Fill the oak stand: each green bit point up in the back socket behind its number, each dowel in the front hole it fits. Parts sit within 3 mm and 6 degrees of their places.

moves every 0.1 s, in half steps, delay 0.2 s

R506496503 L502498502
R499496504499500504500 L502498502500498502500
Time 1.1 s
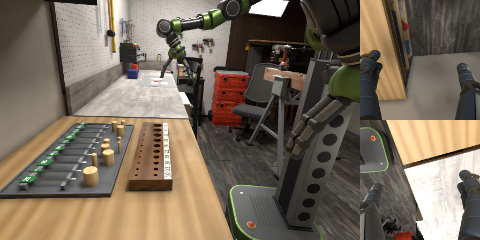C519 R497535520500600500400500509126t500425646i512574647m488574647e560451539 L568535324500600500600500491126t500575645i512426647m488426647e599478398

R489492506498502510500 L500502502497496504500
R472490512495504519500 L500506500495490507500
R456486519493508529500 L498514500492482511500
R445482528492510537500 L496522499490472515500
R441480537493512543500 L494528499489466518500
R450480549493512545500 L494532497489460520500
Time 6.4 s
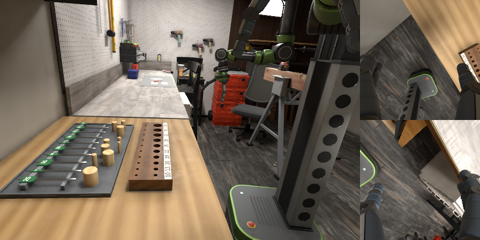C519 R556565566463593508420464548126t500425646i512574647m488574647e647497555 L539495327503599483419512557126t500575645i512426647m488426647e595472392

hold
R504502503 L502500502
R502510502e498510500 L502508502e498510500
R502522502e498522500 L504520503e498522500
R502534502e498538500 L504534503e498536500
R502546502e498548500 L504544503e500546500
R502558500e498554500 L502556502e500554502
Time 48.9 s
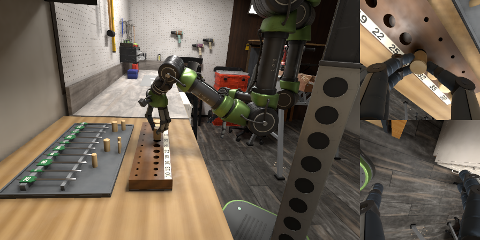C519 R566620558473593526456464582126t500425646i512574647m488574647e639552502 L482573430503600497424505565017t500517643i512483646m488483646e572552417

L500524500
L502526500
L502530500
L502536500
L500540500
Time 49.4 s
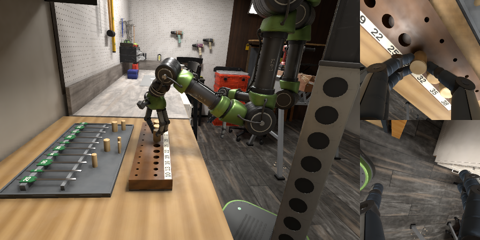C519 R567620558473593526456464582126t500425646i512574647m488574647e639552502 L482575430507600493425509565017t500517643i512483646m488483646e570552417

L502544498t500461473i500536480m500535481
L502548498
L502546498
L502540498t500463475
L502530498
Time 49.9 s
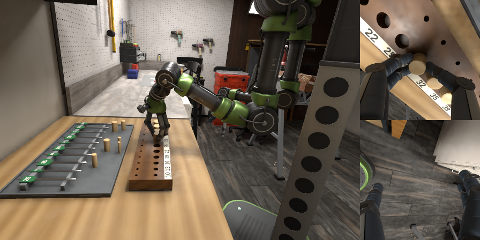C519 R567620558472593526456464582126t500425646i512574647m488574647e639552502 L482579430506600493425509565017t500515641i512481646m488481646e572552417

L502510498
L502496498
L502492498
hold
hold
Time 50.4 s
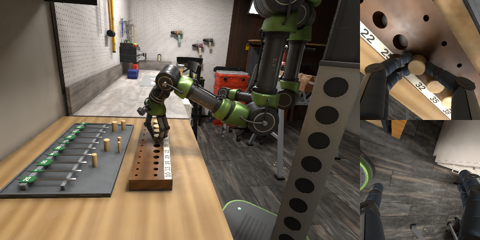C519 R567620558473593526456464582126t500425646i512574647m488574647e639552502 L482581430507600493425510565017t500514641i512480646m488481646e572552417

hold
Lt500471483i500530486m500529486
Lt500489496i500511497m500510497
Lt500501500i500499500m500499500
Lt500502500i500498500m500498500
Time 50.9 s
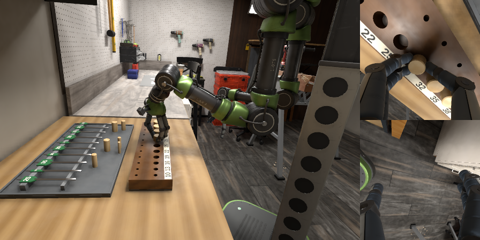C519 R566620558473593526456464582126t500425646i512574647m488574647e639552502 L482581430507600493425510565018t500515641i512480647m488481646e573552417

hold
hold
L500498500
L500496500t500499499i500500499
L500490500m500500499
L495478503
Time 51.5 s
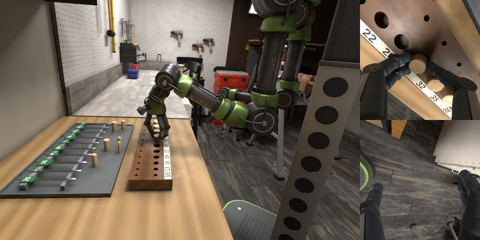C519 R566620558473593526456464582126t500425646i512574647m488574647e639552502 L482580430507600493425510565024t500518642i512477647m488478647e572552417

L486466510
L459464528502502502500
L432470546502504502500t500499500m500502500
L405482564503504505500i500501500
L391492574503504505500t500503502i500499500m500500501
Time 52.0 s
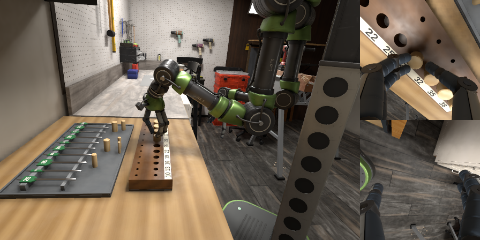C519 R566620558473593526456464582126t500425646i512574647m488574647e639552502 L480576432507600493425509565025t500517641i512476646m488475647e568552417

L384498579505502507500t500505503m500499500
L384500579505500507500t500506503
L384500579507498507500t500505503m500499500
L384500579
L389500575505498505500t500502501
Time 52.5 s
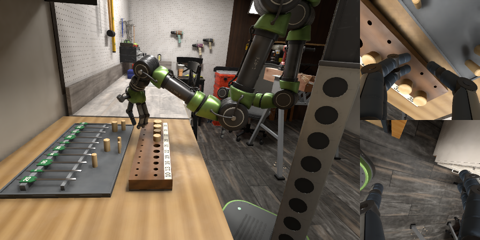C519 R566620558473593526456464582126t500425646i512574647m488574647e639552502 L458574446504600496426506567028t500521644i512476646m488477647e548550421

L398502569505498505500
L420506554505498505500
L445508538503498505500
L470508522
hold
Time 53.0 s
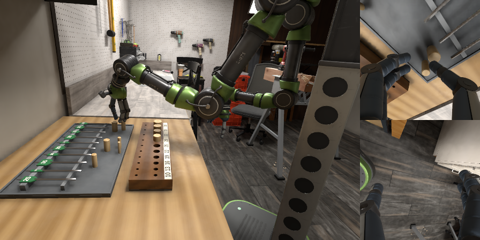C519 R566620558473593526456464582126t500425646i512574647m488574647e639552502 L436575461502600499425502566031t500525646i512476646m488476647e529543428

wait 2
L502498498
hold
L500500498
L497502495502500502500
L497510495
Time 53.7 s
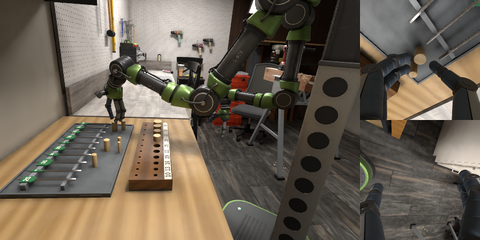C519 R566620558473593526456464582126t500425646i512574647m488574647e639552502 L432576464500600500425500566031t500525646i512476646m488476647e526542429

L497518495
L500524498
L502526498
L502520498
hold
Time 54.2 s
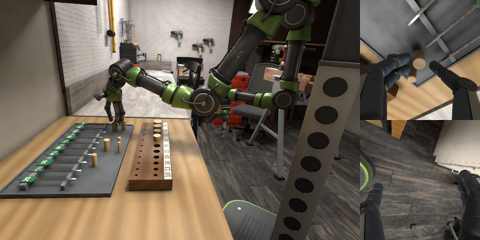C519 R566620558473593526456464582126t500425646i512574647m488574647e639552502 L432579463499600500425499566031t500525646i512476646m488476647e527542429

hold
L502500500
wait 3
Lt500495500i500503501m500504500
Li500504501m500505500
Lt500495500i500505500m500505500
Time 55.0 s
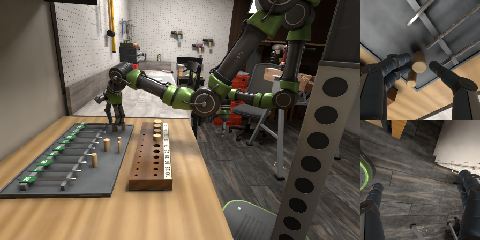C519 R566620558473593526456464582126t500425646i512574647m488574647e639552502 L432581463499600500425499566031t500525646i512476646m488476647e527542429

Lt500495500i500506500m500505500
Lt500495500i500506500m500505500
Lt500495500i500505500m500505500
Lt500499499i500501499m500501499
Lt500482491i500514494m500515494
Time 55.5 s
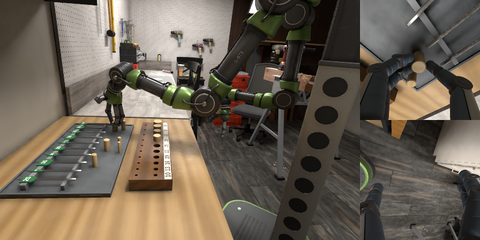C519 R566620558473593526456464582126t500425646i512574647m488574647e639552502 L432581463499600500425499566018t500518646i512483647m488482647e527542429

Lt500466479i500527486m500528486
Lt500457468i500536480m500537479
L502494500t500460470m500537478
L502478498t500461472i500536479m500538478
L507460495t500462473
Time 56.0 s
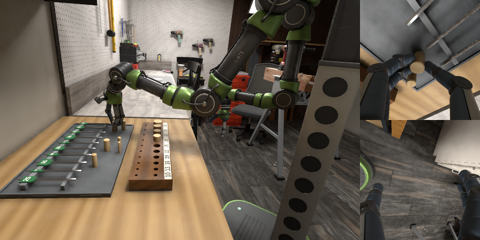C519 R566620558473593526456464582126t500425646i512574647m488574647e639552502 L432581463499600500425499566013t500513643i512484646m488483647e527542429

L528446476500502500500
L554442456498504498500
L582454432498506498500
L598468416
L610482410498504498500
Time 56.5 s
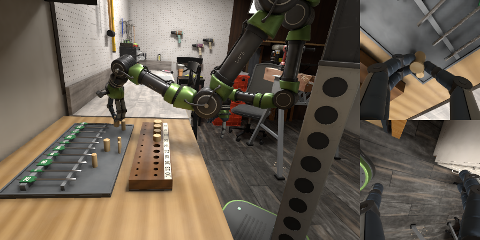C519 R566620558473593526456464582126t500425646i512574647m488574647e639552502 L436573459500600500425500567013t500513643i512484646m488483647e529543428

L612490407496504497500
L612492405497502495500
L612494405
L614494405497498495500t500463474m500538477
L614496407
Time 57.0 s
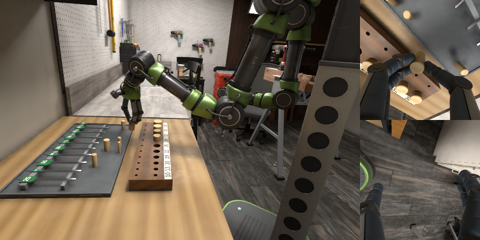C519 R566620558473593526456464582126t500425646i512574647m488574647e639552502 L457570441501600499427501568013t500513643i512484646m488483647e546550420

L608498410496496497500
L598504418498494498500
L575512437498494498500
L551520458
L528518478498498498500
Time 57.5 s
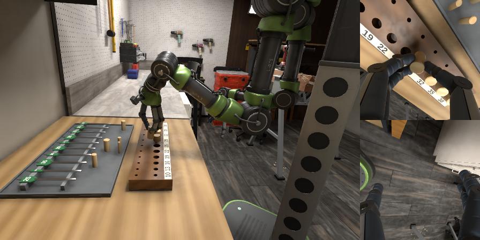C519 R566620558473593526456464582126t500425646i512574647m488574647e639552502 L479570423502600498425503567013t500513643i512484646m488483646e566552417

hold
hold
hold
hold
L500500500499500496500t500463475i500537478m500539476
L498502500495500491500
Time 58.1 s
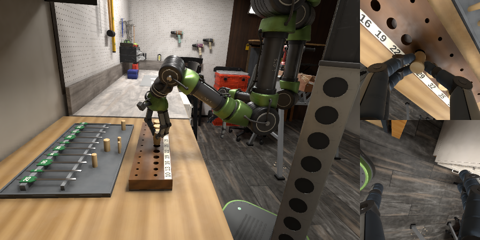C519 R566620558473593526456464582126t500425646i512574647m488574647e639552502 L483572419503600497425504565013t500513643i512484646m488483646e573552418

L496506499494500489500
L496508499494500489500
L498514500495500491500
L500518500
L502524500
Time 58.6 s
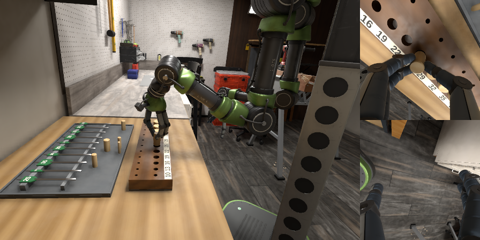C519 R566620558473593526456464582126t500425646i512574647m488574647e639552502 L483573419508599494425510565013t500513643i512484646m488483646e569552417

L502524500
L502532500
L500536500t500464476
L500542498t500461472i500535480m500536480
L502546498
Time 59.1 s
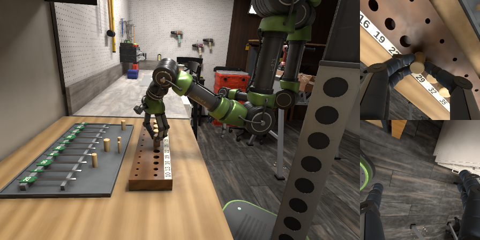C519 R567620558473593526456464582126t500425646i512574647m488574647e639552502 L483576419510599493425512565012t500513643i512484646m488483646e569552417

L502550498
L502550498
L502544498
L502532498t500464475i500537480
L502512498
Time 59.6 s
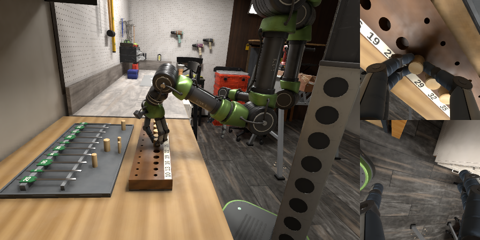C519 R567620558472593526456464582126t500425646i512574647m488574647e639552502 L482580419510599493425512565012t500511641i512482646m488482646e570552417

L502496498
L502494498
L502494498
hold
hold
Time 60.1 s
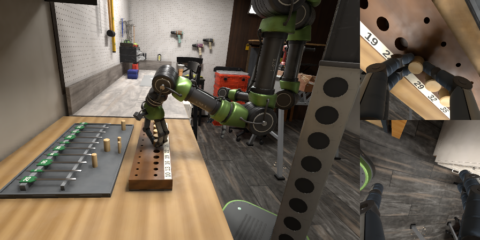C519 R566620558473593526456464582126t500425646i512574647m488574647e639552502 L482581419511599493425513565012t500511641i512482646m488482646e570553417

Lt500471482i500529486m500530486
Lt500489496i500511497m500511497
Lt500501500i500499500m500499500
Lt500502500i500498500m500498500
Lt500502499i500498499m500498499
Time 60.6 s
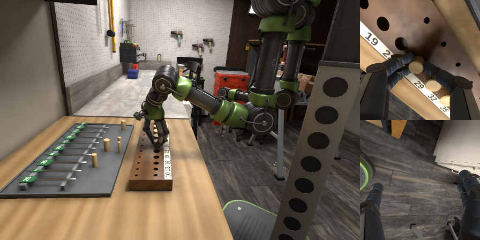C519 R566620558473593526456464582126t500425646i512574647m488574647e639552502 L482581419511599493425513565014t500512642i512482647m488481647e571552417

hold
L500498500
L502494500
L500490500
L496478499
L486468500502500502500m500501500
L458466499i500501500
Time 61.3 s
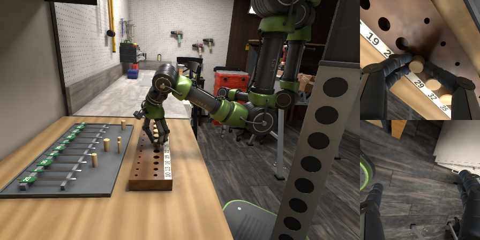C519 R566620558473593526456464582126t500425646i512574647m488574647e639552502 L482580419511599493425513565020t500515641i512478646m488478647e570552417

L425470498503500507500
L395482495505500507500m500503499
L377490495507500509500t500503502i500499501m500501500
L369496493507500509500t500505503i500499500
L369498495506500511500t500506503
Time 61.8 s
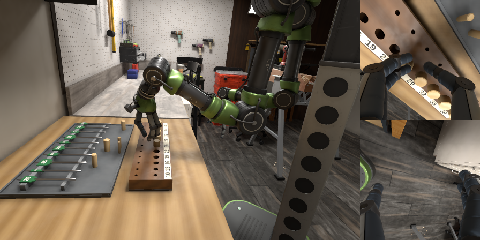C519 R566620558473593526456464582126t500425646i512574647m488574647e639552502 L472575419508600494425510565019t500515641i512479646m488478647e560552416

L377500497505500509500t500505502
L387502496505500509500
L412506496503500509500t500502501
L438508498503500507500
L468506499t500501501
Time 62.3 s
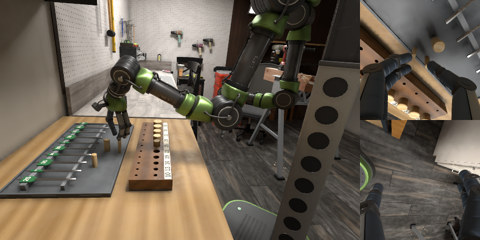C519 R566620558473593526456464582126t500425646i512574647m488574647e639552502 L446575418503600499425503566026t500521645i512478646m488478647e539548415

hold
L498500500
hold
hold
L502512500500498502500
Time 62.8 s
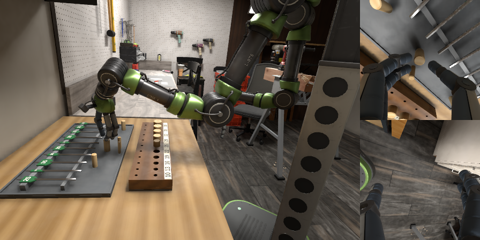C519 R566620558473593526456464582126t500425646i512574647m488574647e639552502 L438576418500600500425500566028t500523646i512478646m488478647e533546414

L502526500
L504532501
L504526501
L502516500
hold
hold
